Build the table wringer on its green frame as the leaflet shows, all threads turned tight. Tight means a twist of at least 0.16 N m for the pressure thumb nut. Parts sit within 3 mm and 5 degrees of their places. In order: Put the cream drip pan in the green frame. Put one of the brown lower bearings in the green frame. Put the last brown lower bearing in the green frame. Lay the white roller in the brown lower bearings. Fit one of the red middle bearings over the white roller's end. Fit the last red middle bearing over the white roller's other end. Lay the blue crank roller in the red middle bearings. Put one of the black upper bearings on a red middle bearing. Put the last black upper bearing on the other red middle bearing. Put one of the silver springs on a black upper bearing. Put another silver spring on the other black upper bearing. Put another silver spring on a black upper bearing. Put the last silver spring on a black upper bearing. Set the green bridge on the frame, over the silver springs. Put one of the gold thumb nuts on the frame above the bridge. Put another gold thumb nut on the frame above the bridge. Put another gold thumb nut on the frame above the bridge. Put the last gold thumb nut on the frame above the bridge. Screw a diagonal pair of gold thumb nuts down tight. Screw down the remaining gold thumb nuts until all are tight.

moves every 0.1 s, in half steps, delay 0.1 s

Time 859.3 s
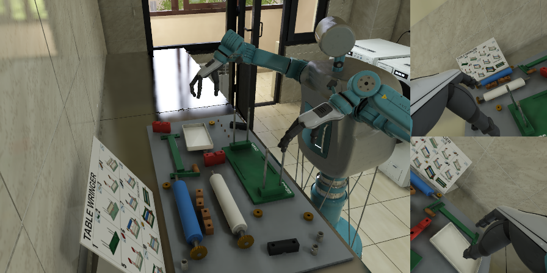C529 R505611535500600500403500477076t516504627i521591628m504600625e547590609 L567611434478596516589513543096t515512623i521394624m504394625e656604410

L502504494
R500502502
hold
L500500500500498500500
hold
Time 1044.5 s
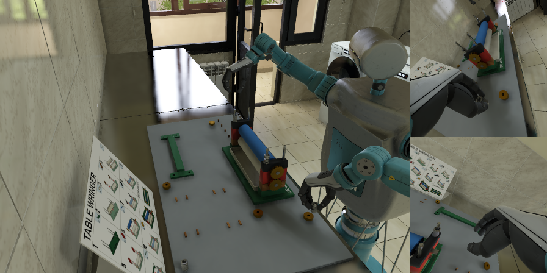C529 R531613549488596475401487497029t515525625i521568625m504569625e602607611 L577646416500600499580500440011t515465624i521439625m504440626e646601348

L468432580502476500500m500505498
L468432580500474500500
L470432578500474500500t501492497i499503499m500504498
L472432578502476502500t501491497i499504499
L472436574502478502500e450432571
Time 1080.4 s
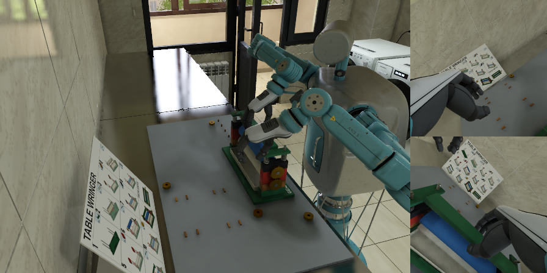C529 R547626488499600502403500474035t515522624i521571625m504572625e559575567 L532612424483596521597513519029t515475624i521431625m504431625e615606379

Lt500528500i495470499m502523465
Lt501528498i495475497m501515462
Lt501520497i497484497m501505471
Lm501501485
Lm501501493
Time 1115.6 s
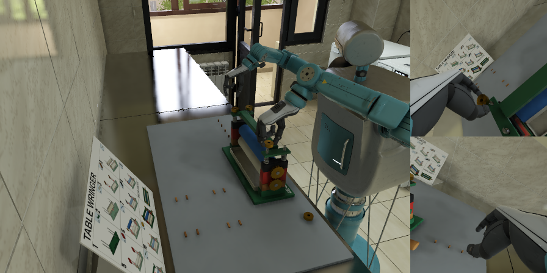C529 R531630580488596475401487495021t515522624i515572626m506543574e609610645 L549617449501600500597499525012t516472624i516434625m506456564e619578398

L498506506
L500510502
L500512500
L500512500
L500512500
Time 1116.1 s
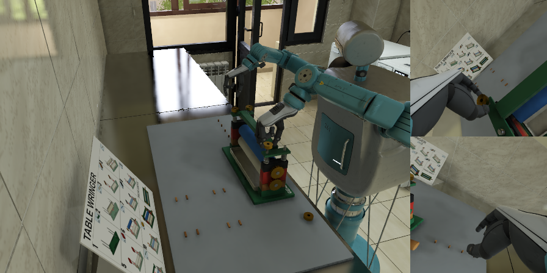C529 R531630580488596475401487495021t515522624i515572626m506543574e609610645 L549619450501600499597499525012t516472624i516434625m506456564e618579399

L500512500
L500512500
L500510500
L500508500
hold
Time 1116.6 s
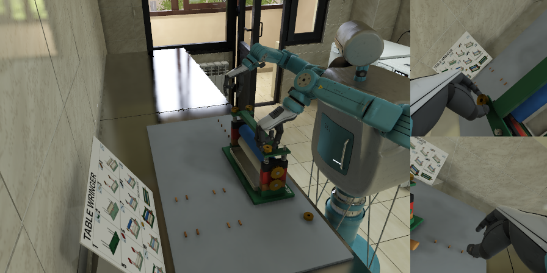C529 R531630580488596475401487495021t515522624i515572626m506543574e609610645 L549622450501600499597499525012t516472624i516434625m506456564e617580399

hold
R500500500 L500500500
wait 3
Lt500490497i501511497m500499499
Lt500495499i500505499
Lt500501500i500499500m500501500
Lt500501500m500501501
Lt500502500i500499500
Lt500502500i500498500
Lt500504500i500496500
hold
Lt500503500i500498500m500500504
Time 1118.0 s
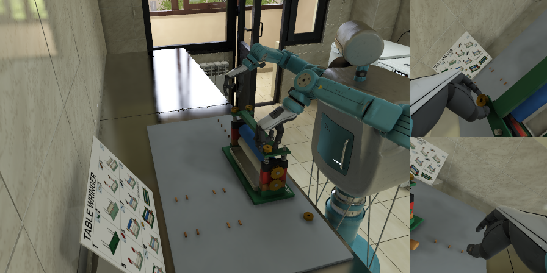C529 R532630580488596475401487495021t515522624i515572626m506543574e609610645 L549622450501600499597499525019t515476624i515429625m506456564e617580399

Lt500502500m500500506
Lm500501507
Lm500500506
Lm500500504
Lm500500503
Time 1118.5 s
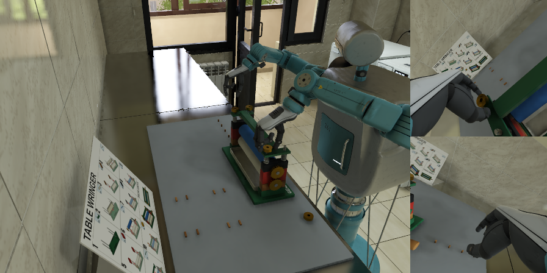C529 R532630580488596475401487495021t515522624i515572626m506543574e609610645 L549622450501600499597499525021t515478624i515428625m506457572e617580399

hold
Lm500500501
L500486500
L500466500t500502500i500499500
L500450500500502500500t500503500i500497500
L502444500500504500500
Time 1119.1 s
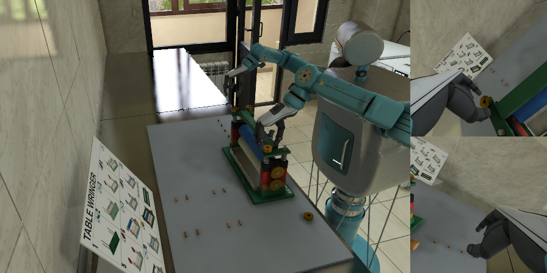C529 R532630580488596475401487495021t515522624i515572626m506543574e609610645 L549617450501600499597499525022t515479624i516427625m506457574e617579399

L510462494500508500500
L519486485500514500500
L531514472500522500500
L540534464500530500500
L548546460500534500500
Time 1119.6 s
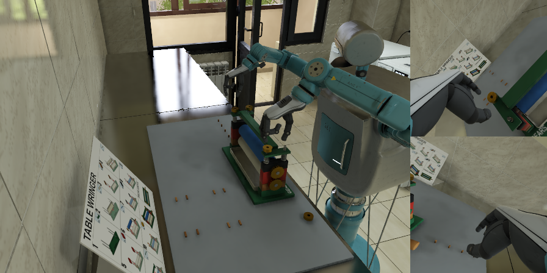C529 R532630580488596475401487495021t515522624i515572626m506543574e609610645 L554613446501600499599499512025t515481624i515425625m506457574e622579396

L550554459500536500500e570552450
L550556459502538500500e574556456
L550558459502540498500e576556462
L548558460500538498500
L546560462500538500500
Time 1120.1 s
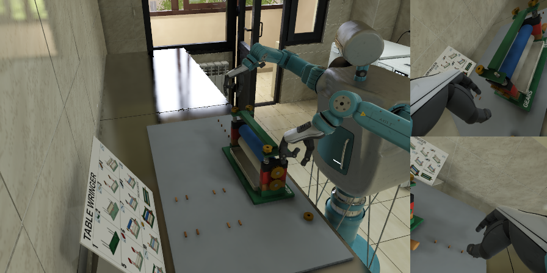C529 R532630580488596475401487495021t515522624i515572626m506543574e609610645 L567627435501600500597499477025t515481624i515425625m506457574e641594383

L542564464500540500500
L538568466500540500500
L535572470500538500500
L529576477500538500500
L519576483500538500500
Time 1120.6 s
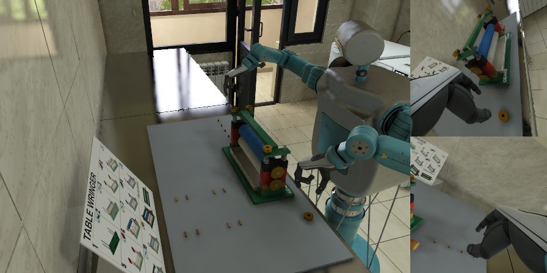C529 R532630580488596475401487495021t515522624i515572626m506543574e609610645 L577645427500600500584500445025t515481624i515425625m506457574e658606379

L511574489500534498500
L506562494500524500500
L502548498500512500500
L502528500
L500512500
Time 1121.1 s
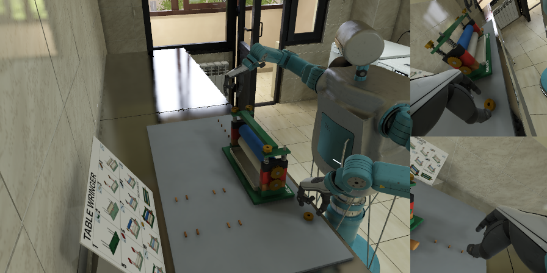C529 R532630580488596475401487495021t515522624i515572626m506543574e609610645 L580662425500600500570500428025t515481624i515425625m506457574e661610379

hold
hold
hold
L500514500
L500528498
L502532498
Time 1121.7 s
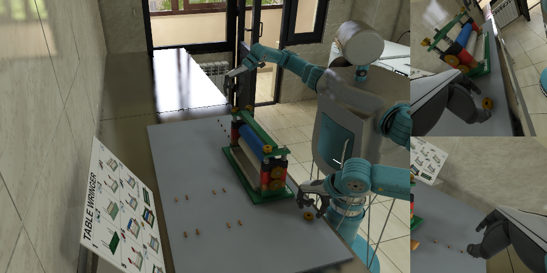C529 R532630580488596475401487495021t515522624i515572626m506543574e609610645 L580664425500600500570500428025t515481624i515425625m506457574e660611379

L502526500
L500514500
L500506500498500500500
hold
Lt500497500i500503500
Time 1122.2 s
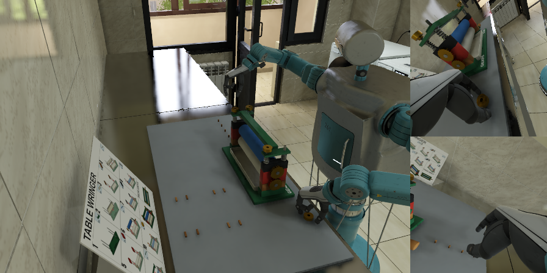C529 R532630580488596475401487495021t515522624i515572626m506543574e609610645 L580669424500600499570499428025t515481624i515425625m506457574e660612379

Lt500491500i500508500
Lt500488500i500512500
Lt500492500i500509500
Lt500498500i500503499m500500499
Lt501494498i501507497m500500497
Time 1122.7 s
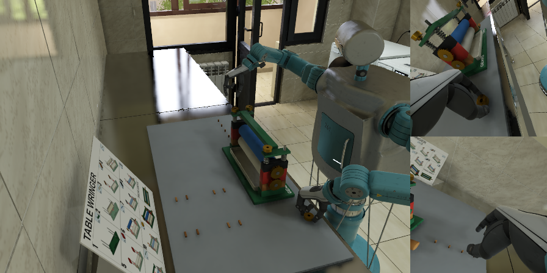C529 R532630580488596475401487495021t515522624i515572626m506543574e609610645 L580669424500600499570499428013t515473625i515433626m506457574e660612379

Lt501489496i501511496
Lt501489497m500500497
Lt501488497i502511497m500500497
Lm500500497
Lm500500497
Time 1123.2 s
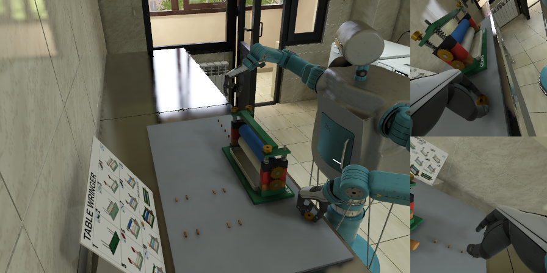C529 R532630580488596475401487495021t515522624i515572626m506543574e609610645 L580669424500600499570499428012t515472624i516434625m507457570e660612379

Lm500500497
hold
L500496500m500500497
L498478502
L496458504500496500500
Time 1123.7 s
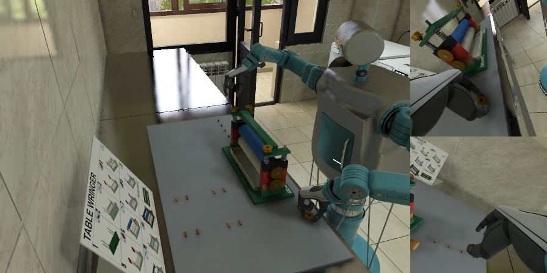C529 R532630580488596475401487495021t515522624i515572626m506543574e609610645 L580668424500600499570499428012t515472624i516434625m507457565e660612379

L495444510500484502500m500499498
L491438516500472500500
L487436523500464500500
L483436527500462500500
L483438529502462500500e472474499
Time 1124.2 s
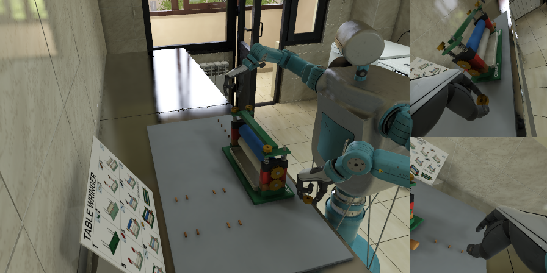C529 R532630580488596475401487495021t515522624i515572626m506543574e609610645 L577653428500600499583499445012t515472624i516434625m507456563e660609379

L482438531502462500500e464468500
L482438533500460500500e456466504
L480440535500460500500e446462509
L480440535500462500500e443456513
L480440535500462500500e443448517
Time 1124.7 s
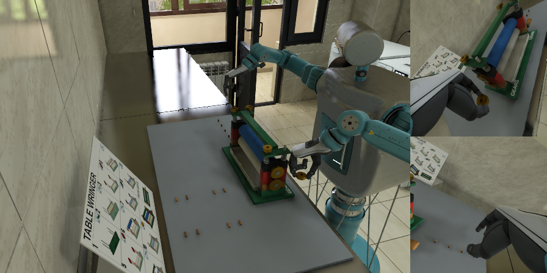C529 R531630580488596475401487495021t515522624i515572626m506543574e609610645 L572637437500600500597500477012t515472624i516434625m507456563e649601380

L480440533500462502500
L480442535502462502500
L480444535502462500500
L480446535500464500500
L482452531500472500500
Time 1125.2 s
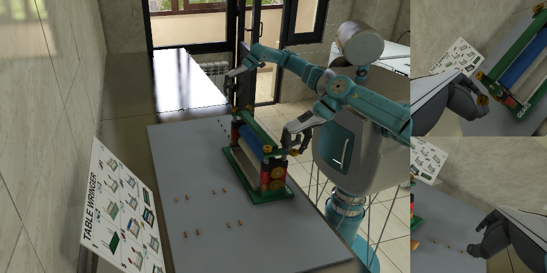C529 R532630580488596475401487495021t515522624i515572626m506543574e609610645 L567621446500600500599500512012t515472624i516434625m507456563e633587387

L485464527500480500500
L489486519500488500500
L493502512
L496508504
hold
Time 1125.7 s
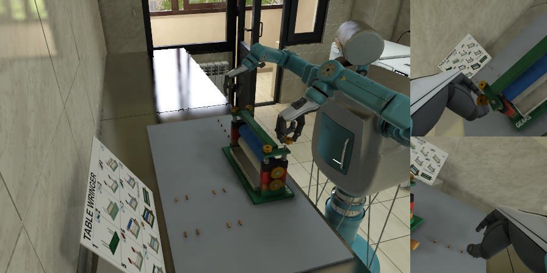C529 R532630580488596475401487495021t515522624i515572626m506543574e609610645 L564616452500600500597500525012t515472624i516434625m507456563e625579394

hold
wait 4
L500500502
L498502506500500498500
L499504510500500496500
L497506510
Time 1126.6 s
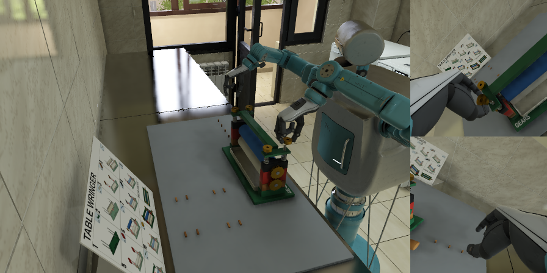C529 R532630580488596475401487495021t515522624i515572626m506543574e609610645 L564616452501600500597500525012t515472624i516434625m507456563e624579395

L497506510500500498500
L498506508500500498500
L498508504
L500510500e502500500
L500512500e504500498
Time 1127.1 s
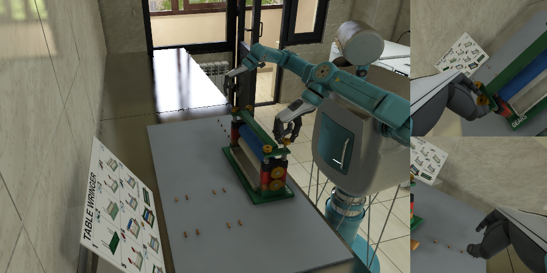C529 R532630580488596475401487495021t515522624i515572626m506543574e609610645 L563619454502600499597498525012t515472624i516434625m507456563e621579396

L500512500
L500510500
L500510500
L500512500
L500512500
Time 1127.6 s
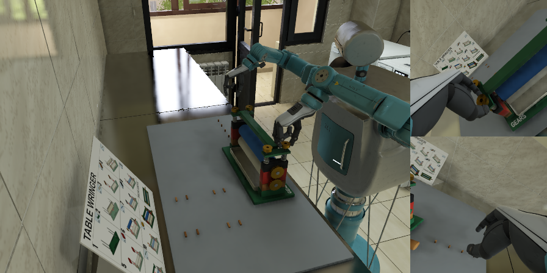C529 R532630580488596475401487495021t515522624i515572626m506543574e609610645 L563622454502600500597498525012t515472624i516434625m507456563e621579396

hold
hold
L500500500
hold
hold
hold
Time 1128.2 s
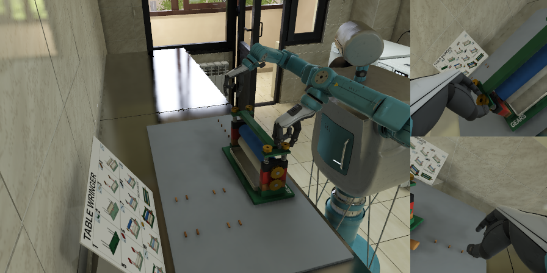C529 R532630580488596475401487495021t515522624i515572626m506543574e609610645 L563622454502600500597498525013t515472624i516433625m507456563e621580396

Lt501493499i500506499
Lt500499500i500501500
Lt500501500i500499500
Lt500502500i500499500
Lt500502500i500498500
Lt500503500i500498500
Li500498500
Lt500503500i500498500m500501504
Lt500503500i500498500m500501507
Lm500501507
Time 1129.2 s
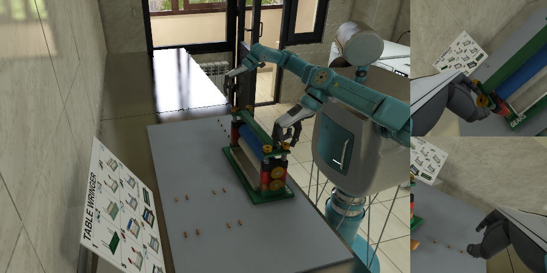C529 R532630580488596475401487495021t515522624i515572626m506543574e609610645 L563622454502600500597498525019t515477624i516429625m507456565e621580396

Li500499500m500500506
Lm500500504
Li500499500m500500503
hold
hold
R505496482 L498486500t501499500i500501500
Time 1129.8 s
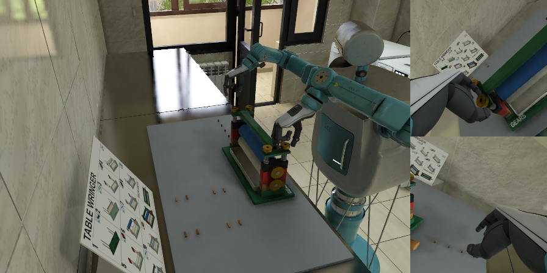C529 R532630580488596475401487495021t515522624i515572626m506543574e609610645 L563622454502600500597498525021t515478624i516428625m507457574e621580396

R508490462 L496472498500498500500t501495499i500505499m500500499
R513484439506494498500 L482472495500494500500t501498500i500501500m500500501
R516480425510486495500 L466480492500488502500t500501500
R520478413514480493500 L449490487500484502500t500503501
R519476409516480493500 L443498485500482502500
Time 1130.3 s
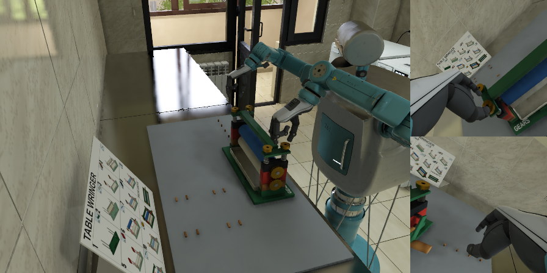C529 R534627569491597478401488490021t515522624i515572626m506543574e599608641 L559617453502600500596498529018t515476624i516429625m507457574e620578398

R521476407516480495500 L451500488500486504500
R521476407514480495500e417456434 L466500492500490502500e490502505
R523474407514480497500 L482500495500494502500e494494508
R521476407516480497500
R520480415514482497500
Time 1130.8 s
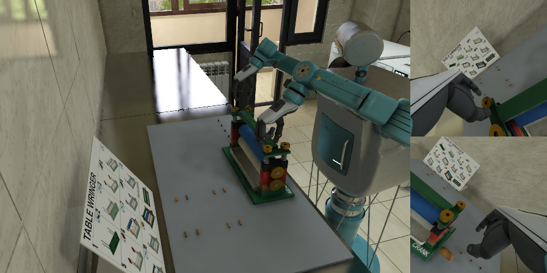C529 R540620545498600491404495471021t515522624i515572626m506543574e576597625 L549617450501600500592499540021t515479624i516429625m507457574e615578402

R518482425512484497500
R513486445
R510490463502496500500
R505494482
hold
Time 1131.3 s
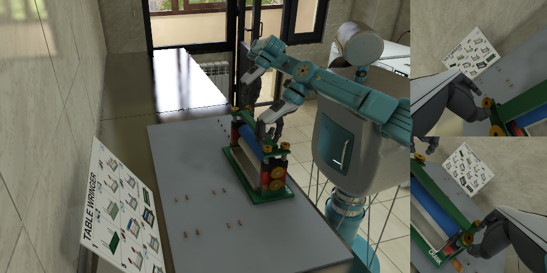C529 R544616528500600500408500460021t515522624i515572626m506543574e565590608 L548617450500600500592500540021t515479624i516429625m507457574e615577402

hold
hold
hold
R500514500 L500510500
R498526500 L500520500
R498528500 L498524500
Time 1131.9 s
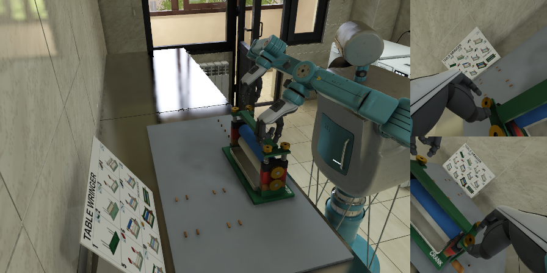C529 R545617527500600500408500460021t515522624i515572626m506543574e564590607 L549617451500600500592500540021t515479624i516429625m507457574e615578402

R500524500 L498522500
R502514500
R500504500
L500500500
Rt501505500i500495500 Lt500494500i500504500
hold
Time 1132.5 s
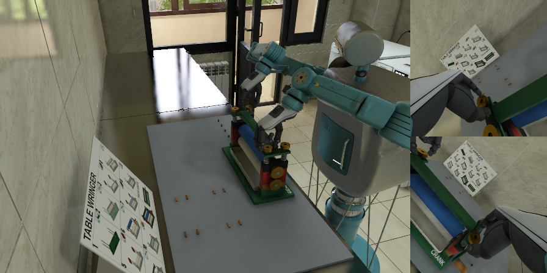C529 R544622527500600500408500460021t515522624i515572626m506543574e564592608 L548622451500600500592500540021t515479624i516429625m507457574e614580401

Rt500504500i499495500 Lt500494500
Rt500499500i500498500 Lt500498500i499500500
Rt500505499i500494498m500500499 L500500500t500493498i500506499m500499498
Rt501512497i502488496m500500497 Lt501487496i502512497m500500497
Rt501517495i502483494 Lt501484495i502514496m500500497
Ri502485495m500500497 Lm500500497
Rt501516496i502484496m500500497 Lt501486497i501512497m500500497
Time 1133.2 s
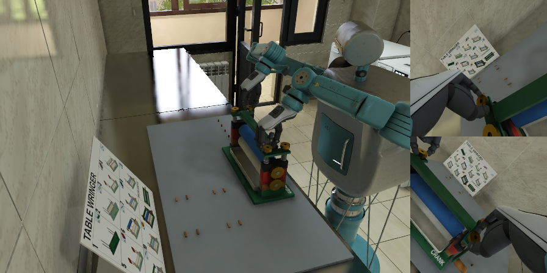C529 R544622527500600500408500460012t515527624i515565625m506544572e564592608 L548622451500600500592500540013t516473624i516434625m507457572e614580401

Rm500500497 Lt500492499i500506499m500500497
Rm500500497 Lm500500497
Ri503484495m500500497 Lm500500497
Rt501514496i503486495m500500497 Lm500500497
R500500498500508500500t500512497i502488496m500500497 L500500498500508500500t500493498m500500497
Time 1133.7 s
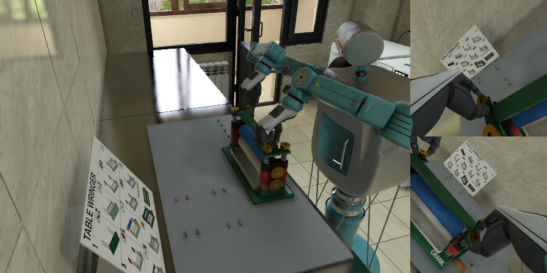C529 R544622527500600500408500460012t515527624i515565625m506544567e564592608 L548622451500600500592500540013t515473625i515433625m507456567e614580401

R500500498500524500500t500511497i501489497m500500497 L500500498500524500500i501505499
R500500498500550500500t501515496i502486496m500501498e490470460 L500502498500552500500m500499498
R500502498500584498500t502516495i502485495m500501498e493438436 L500502500500584500500t500492498i501506498
R500502498500604500500t503517495i502483495e508404417 L500500498500606500500t499489498i501509498
R500502498502610500500i502484495e522394411 L500500496502610500500t499487497i501511497
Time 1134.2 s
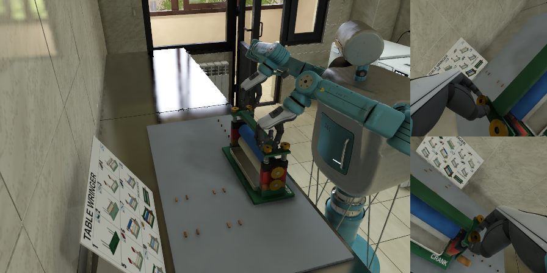C529 R544622527501600499400501496012t513528624i516565625m507545563e562585600 L549622451501600500600500505013t517473624i515434625m507456563e619584395

R500500500502610500500t505517495i503483495e537394406 L498500498502610500500t499485496i502513496
R500500500502608500500t505517496i503484495e547404401 L498500498500610500500t499484495i502515495
R500502500500610500500t505516496e551420401 L498500498500610502500i503514496
R498500500500612500500e532458410 L498500500502612500500i503515496
R498500498500602500500 L496500500502604500500i503516495
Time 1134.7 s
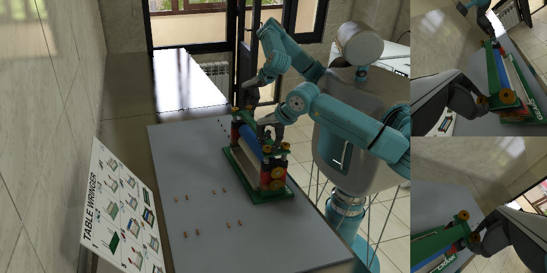C529 R544622527500600500442500582012t514528624i516565625m507545563e572560576 L549622450500600499558499419011t517471624i515434625m507455563e617595393

R498500498500574500500t504515496i501485496 L496500502502578500500
R500500500500538500500t503509498i501491498 L498498502500542500500t499490497i501510497
R500500500500498500500t501501500i501498500 L498498502500500500500t499498500i500501500
R498502500500460500500t500499500i501500500 L498500502500460500500t499500500i500499500
R498502500498422500500t500499500i500501500e510488542 L498500500500422500500t500501500i500498500e552486461
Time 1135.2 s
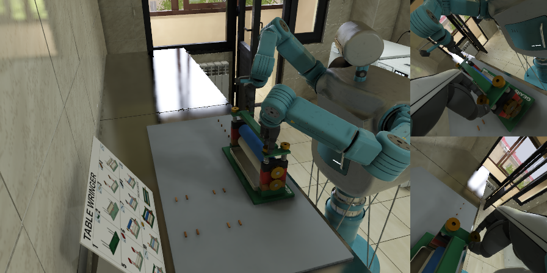C529 R544622527500600500491500600013t514527624i516566625m507545563e572560566 L549622450500600500509500400013t518473624i516434625m507455563e607598399

R500500500498398500500t500498500i500501500 L500500500500398500500t500501499i500498500
R502498500500390500500t499498500i500501500 L502498502500392500500i500498500
R502500500500390500500i500502499 L502498504500392500500
R498500500500392500500e503520598 L500500502502392500500t500502500m500501504e524456501
R498500500500392500500 L498500500502390502500
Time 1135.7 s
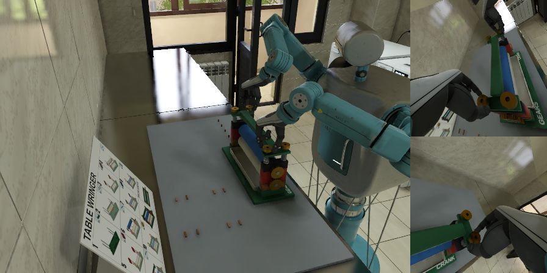C529 R544622527500600500418500558017t514524624i516569625m507545563e574559583 L549622450501600499581499442017t517475624i516430625m507455563e620592392

R500500502498390500500t500499500i500500501m500500501 L500500502500388502500
R500502502498394500500t501504500i499499501m500499512e505558602 L498500502500392500500t498498500i499502500m499500508
R498500502500420500500i499497500 L498498500500418500500t498496500i499503500
R500500500500454500500t502502500 L500498498500452500500i499504500
R500500498500494500500t501508498i501493498m500500501 L500500498500492500500t500499500i500501500
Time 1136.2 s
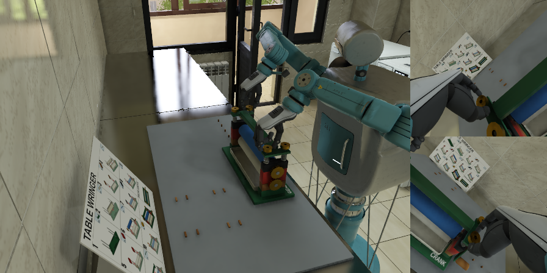C529 R544622527500600500405500470016t515525624i515569626m507543572e575571608 L548622451500600500596500530016t515475624i515431625m506457572e616580399

R500502500500532500500t501514496i502487496m500500497 L498502500500530500500t501495499i501506499m500500499
R500502498500572498500t501518495i502484495 L500502498502572500500t501488497i502511497m500500497e534532460
R500500498500600498500m500500497e497442406 L502502498502600500500t501484496i502514496
R498500498502610500500i502485496m500500497 L500500496500610500500t501485496i502514496m500500497
R498500500502610500500t504517496m500500497e501456392 L498500498500610500500t500484496i502516495m500500497
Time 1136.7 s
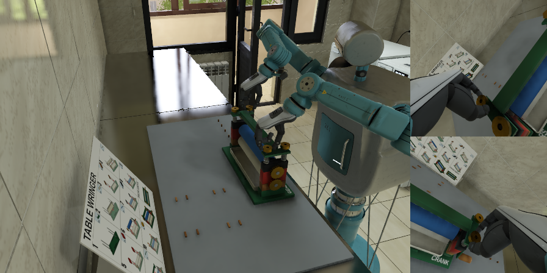C529 R544622527501600499400501508012t513528624i515566624m507543571e574565598 L549622451501600500600499492012t516472624i516434625m506457571e620585394

R500500500500608500500m500500497 L498500498502610500500m500500497
R500500500502610500500t505517495m500500497 L498500498502610500500m500500497
R498500500502612500500 L498500500502612500500m500500497
R498500500502608500500m500500497e494502426 L498500500502610500500e438520539
R500500500500584500500 L498500500502588500500t499484495m500500497
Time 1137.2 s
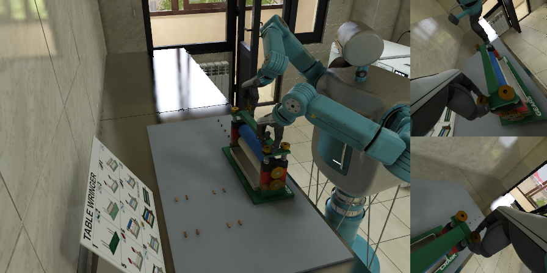C529 R544622527500600500454500589012t513528624i516565625m507544566e573559573 L549622451501600499548499412011t517472624i516435625m506457567e615596394

R500500500500556500500 L498500500502560502500
R498500500500530500500t505516495m500501498 L498500500500530500500
L498500500500512500500t498484495m500499499
hold
hold
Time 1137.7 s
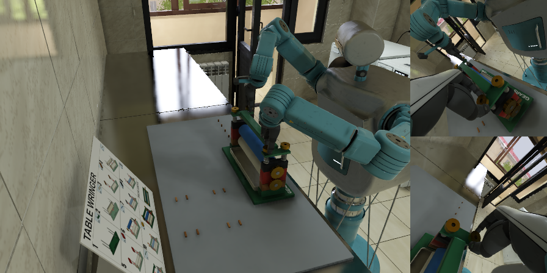C529 R544622527500600500498500600012t514528624i516566625m507544563e572560565 L549622450500600500502500400011t517472624i516435625m506456564e606598400

R498500500500482500500t503513497i501488497 L496500502500482500500t498487496i501513496m500499499
R498500500500462500500t501505499i500495499 L496500502500462500500t499495499i500505499m500500499
R498500500500430500500t500499500i501500500 L498500500500430500500t501500500i500499500m500501500e548488464
R498500500498404500500t499499500i501501500 L496500500500402500500t501501500m500501501
R500500500498392500500t500499500i501501500e510496576 L498500500502390500500t500501500i500498500
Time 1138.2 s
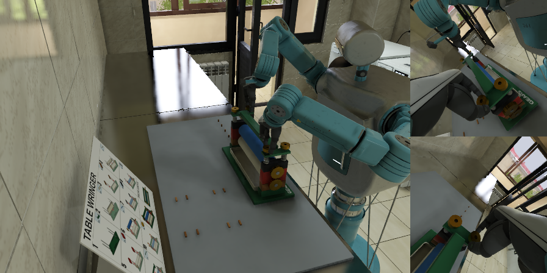C529 R544622527500600500479500598013t515527624i515567625m507545562e572559569 L549622451500600499520499402013t516473624i516434625m506455563e611597396

R500500500500390500500t499499500i500501500 L500500502502390502500t500501500i500499500e549466479
R500500500500392500500 L500500502502392502500i500499500
R500500502500392500500 L500498502502392500500
R500500502500390500500t500498500m500500502e503544608 L500498500500390500500t500501500m500500503e489446529
R500500502500390500500t501500500i500499500m499499510 L498498500500388500500t498499500i499500500m500500511
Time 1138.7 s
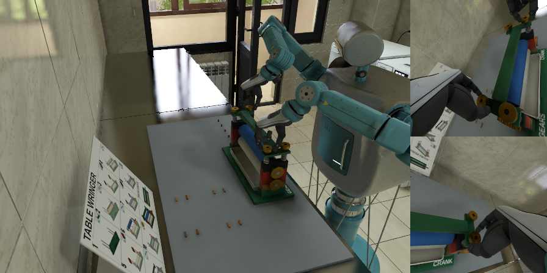C529 R544622527500600500404500527017t514525624i516569625m507545562e573563592 L549622451501600500596499472016t517475624i516431625m506456564e622588392

R500500502500412500500t501502500m499499511 L498498500500410502500t499499500
R498502500498442500500t501510498i500492498m500500507 L498500500500440502500t500492499i501507499m500500505
R500500498500484500500t500503500i499497500m500500504 L500502498500480500500t501485496i502514496m500500497
R500500498500520498500t500505499i500497499m500500501e501482484 L500500500500518500500t501482495i502516495m500500497e510504492
R500502498500560498500t501511498i502490498m500500498 L500500500502560498500m500500497
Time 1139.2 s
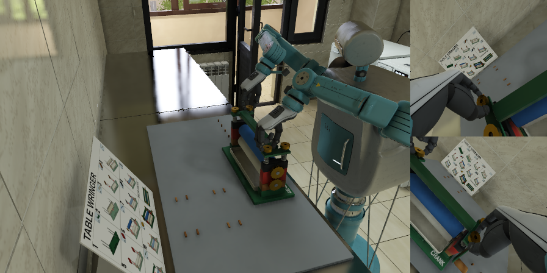C529 R544622527500600500407499464014t515526624i515567625m506543573e574573609 L548622451500600500593500536012t515473624i516434625m506457572e616579400

R500502500500594498500t502518495i503483495m500500497 L500500500502594498500t501483495i502514496m500500497
R500500498502608500500m500500497e497442394 L500500498500608500500i502515496m500500497e530550458
R500500498502610500500t503517495i502484495m500500497 L500500498500610502500m500500497
R500500500500610502500m500500497 L498500500500610500500
R498500500500610500500m500500497e499480402 L498500498502608500500m500500497
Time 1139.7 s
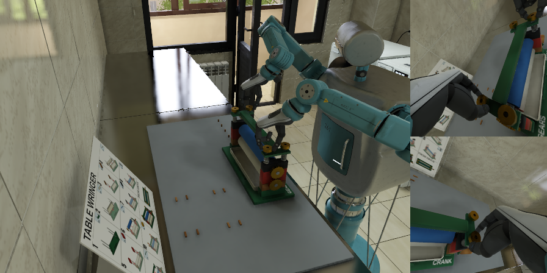C529 R544622527501600500408501540011t513528624i516565625m506543570e573561589 L549622451500600499591499459011t516472624i515435625m506457567e622589392

R498500500502612500500t505517495m500500497 L498500500502610500500
R500500500502614500500e508488414 L498500500500612500500e438522537
R500500500502596500500m500500497 L498500500500596500500t499484495m500499498
R500500500500566500500t504516495e504500458 L498500502500568500500m500499499
R498500500500526500500t502508498i501492498m500500499 L498500502500528500500t499493498i501507498
